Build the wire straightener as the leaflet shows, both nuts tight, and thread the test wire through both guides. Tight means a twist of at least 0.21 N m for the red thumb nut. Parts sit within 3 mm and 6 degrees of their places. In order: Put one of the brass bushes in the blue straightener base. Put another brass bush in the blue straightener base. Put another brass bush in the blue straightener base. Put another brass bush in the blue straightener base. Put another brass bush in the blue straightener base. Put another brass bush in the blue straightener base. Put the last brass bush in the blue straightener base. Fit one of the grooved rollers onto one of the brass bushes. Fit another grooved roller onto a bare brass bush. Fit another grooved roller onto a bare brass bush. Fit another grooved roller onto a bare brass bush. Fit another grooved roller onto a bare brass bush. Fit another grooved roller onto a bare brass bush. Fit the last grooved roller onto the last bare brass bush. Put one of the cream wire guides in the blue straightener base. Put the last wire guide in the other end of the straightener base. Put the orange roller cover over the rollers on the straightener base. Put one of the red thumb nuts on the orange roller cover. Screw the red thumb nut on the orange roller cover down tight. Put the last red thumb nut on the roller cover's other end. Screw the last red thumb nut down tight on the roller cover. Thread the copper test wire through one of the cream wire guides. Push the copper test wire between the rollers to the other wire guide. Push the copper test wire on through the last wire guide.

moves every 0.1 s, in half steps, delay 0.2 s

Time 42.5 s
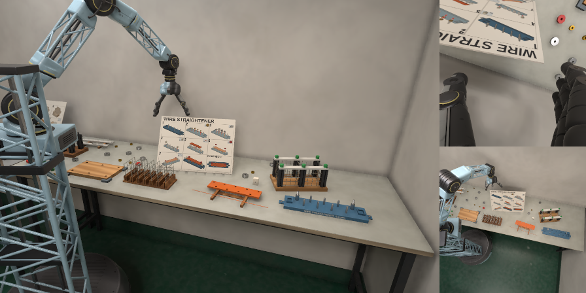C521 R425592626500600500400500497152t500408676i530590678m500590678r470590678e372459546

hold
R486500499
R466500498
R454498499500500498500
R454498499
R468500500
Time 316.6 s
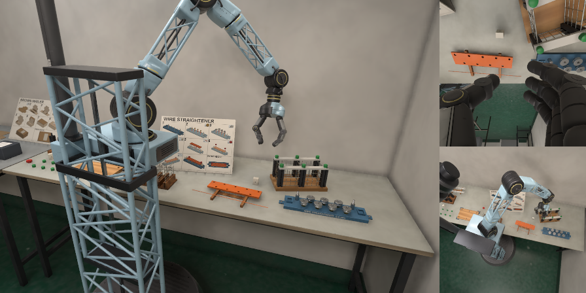C521 R548602539491596474594500467045t500465676i530533678m500533678r470533678e474455536

R483594513e542540531
R498608500e554554535
R500608500e556558534
R498604502
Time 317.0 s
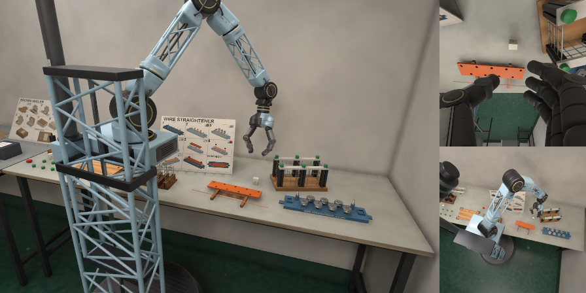C521 R542618544491596474594500466045t500465676i530533678m500533678r470533678e477460541

R500596500
R502576500
R500552500
R500526498
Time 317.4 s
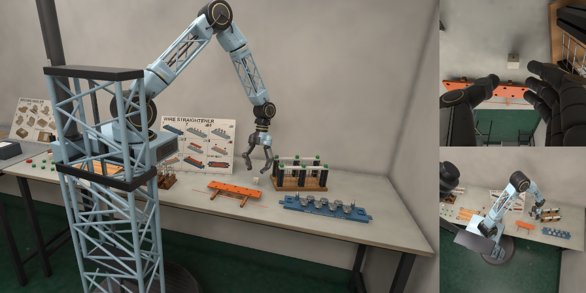C521 R542641544490596474594500466045t500465676i530533678m500533678r470533678e491476550

R500508498
hold
hold
R500516500t500502500i500498500m500499500r500499500
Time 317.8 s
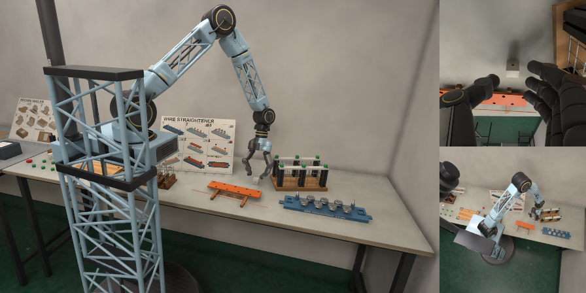C521 R542645544491596474594500466045t500465676i530533678m500533678r470533678e492478551

R500532500t500505500i500495500m500495500r500495500
R500534500t500508500i500491500m500492500r500492500
R500524502t500510500i500489500m500489500r500489500
R500514500t500501500i500499500m500499500r500499500
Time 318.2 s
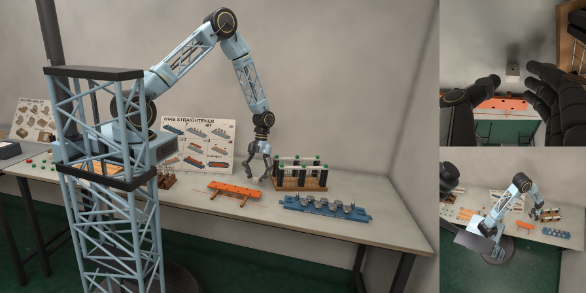C521 R542650544491596474594500466036t500469676i530528678m500529678r470528678e495482553

Rt500505498i500498499m500498499r500498499
Rt500501500i500498500m500499500r500499500
Rt500504500i500495500m500496500r500496500
Rt500503501
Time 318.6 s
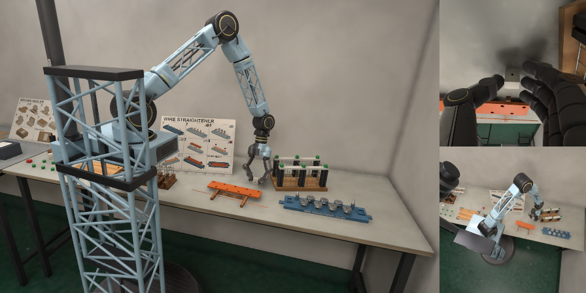C521 R542652544491596474594500466027t500474675i530524678m500524678r470524678e496483553

Rt500504500i500497500m500496500r500496500
Rt500503499m500498500r500499500
Rt500508497i500497499m500495499r500497499
Rt500513495i500494498m500492497r500495498
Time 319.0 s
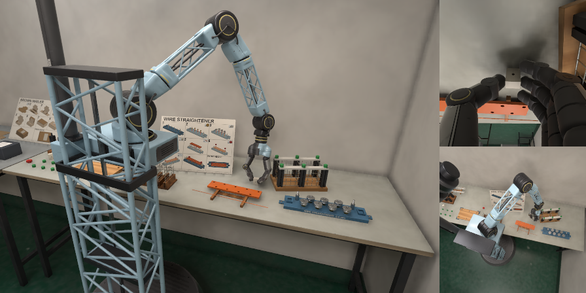C521 R542652544491596474594500466023t500476676i530519678m500523678r470520678e496483553

hold
Rt500511496i500495498m500489496r500495498
R500498500t500509497i500497499m500486496r500497499
R498482496500502500500r500498500
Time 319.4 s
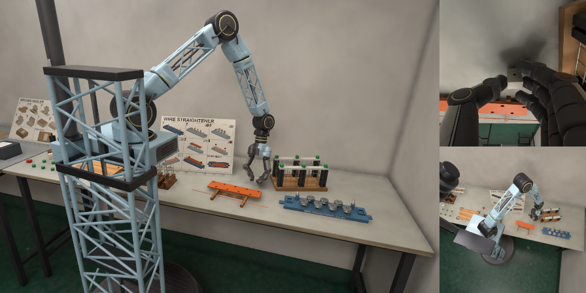C521 R542652544491596474594500466021t500481674i530514676m500525679r470516676e496483553

R495466488500508500500
R490458467500520500500i500499500
R487462447500532500500
R484472437500536500500
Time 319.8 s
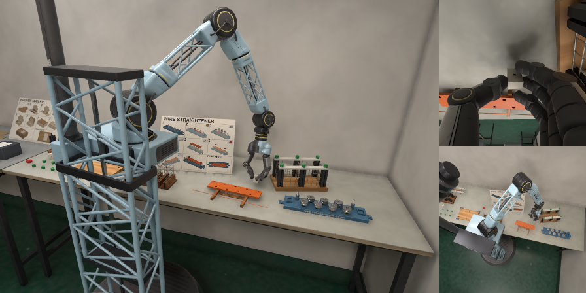C521 R541646541489596475591500459021t500481674i530511675m500525679r470513676e493478550

R482482433500538502500
R482492433500538502500
R484496433500538500500t500507498
R484498435500538500500e517492457
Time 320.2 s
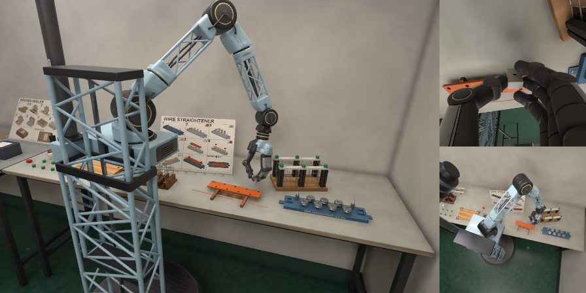C521 R537642526482596479576500435021t500481674i530511675m500525679r470513676e494473542

R488498437500538502500e519496455
R498500434500538502500i500501501e521500459
R508500435500538500500t500507498e523504458
R520500443500538500500m500487496e528508460
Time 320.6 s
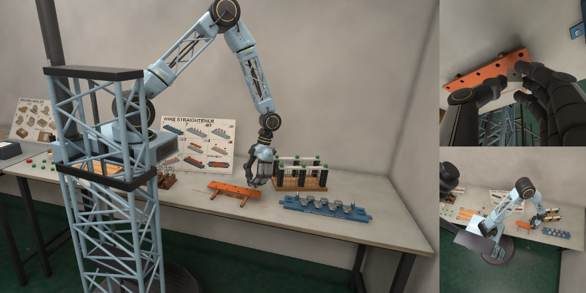C521 R535641514477596485557500418021t500480675i530511675m500524679r470513676e497472535

R535500450500538500500r500501501e530516466
R552500465498538500500t500506498m500488496e530522474
R561500476500538500500i500501500m500489497e531526480
R563500488500538500500t500505499m500490497r500501500e531528486
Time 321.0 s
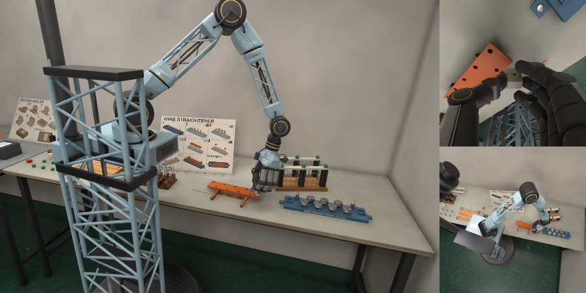C521 R542641502474596492528500404021t500480675i530512676m500524679r470514676e504475525

R566500494500538500500t500504499
R566500498500538500500m500489497
R568500502500536500500t500504499
R570502502500538498500i500501501
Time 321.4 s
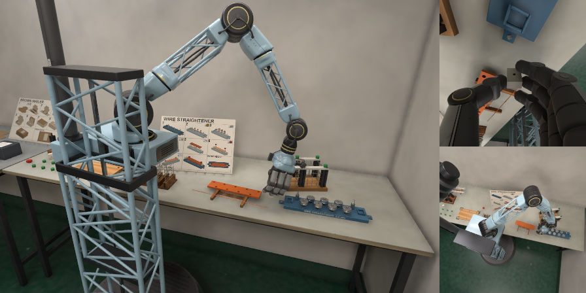C521 R556641501472596500499500400021t500479675i530513676m500524679r470515676e511482523

R572502501502536498500m500490497r500501501
R562504502502526500500m500492497
R548506501500514500500t500504499i500501500
R526506502t500503499m500492498r500501500
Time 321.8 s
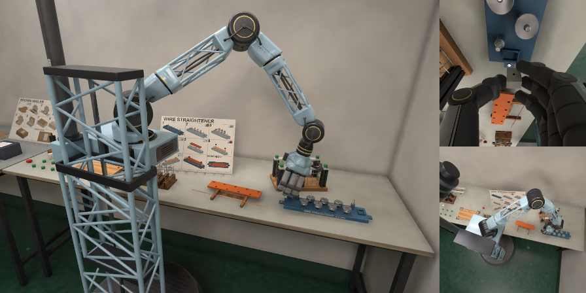C521 R570642501473596507476500403021t500478676i530514677m500523679r470516677e516488521

R508502499t500502499i500501500m500493498
Rr500501500
Rt500503499m500492498
R500500500500500498500t500506499i500499500r500499500
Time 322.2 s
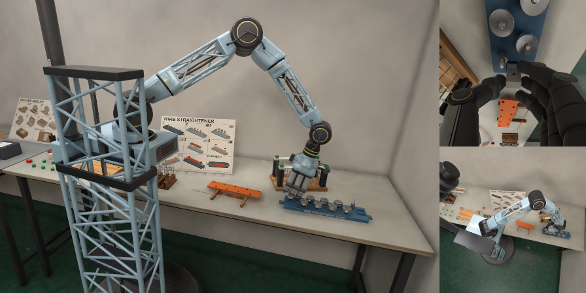C521 R575643501473596507472500404022t500478676i530515677m500523679r470517677e519492521

R498508502t500507498m500491498
R496514504498500500500
R498516502t500505499
R500514500t500503499m500492498
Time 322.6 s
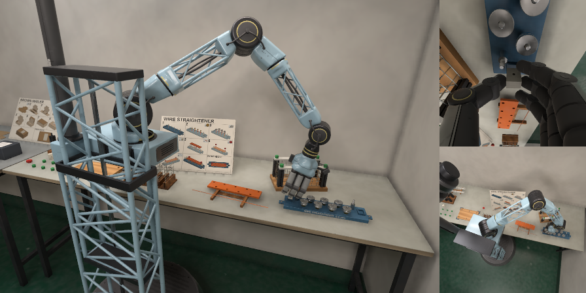C521 R575644502473596507472499404022t500478676i530514677m500523679r470516677e519493522

R500514500i500501500m500493498r500501500
R500514500t500502499m500494498
R500512500i500502500r500502500
Rm500495498
